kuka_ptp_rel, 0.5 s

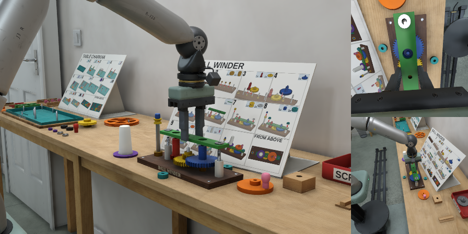R joints -13 26 -19 96 10 60 79, 563 -17 97, 0 0 -100, -100 -2 0, 35. Torso joints 391. Base. Camera -97 -842 328, 59 79 -17, 80 -60 -1

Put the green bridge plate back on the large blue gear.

PTP_REL {A1 0.03, A2 0.29, A3 0.09, A4 0.44, A5 0.14, A6 -0.72, A7 -0.08}
GRIP(25.1)
